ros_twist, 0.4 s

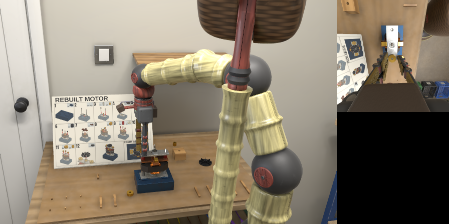R 531 144 176, 0 -1 -100, -99 17 -1, 31. Base. Camera -439 520 766, 83 -40 -39, -42 -91 5

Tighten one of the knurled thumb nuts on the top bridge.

twist: {linear: {x: 0.002, y: -0.001, z: 0.010}, angular: {x: 0.00, y: 0.00, z: 0.08}}
gripper: {position: 0.031}
cmd_vel: {linear: {x: 0.000, y: 0.000}, angular: {z: 0.000}}
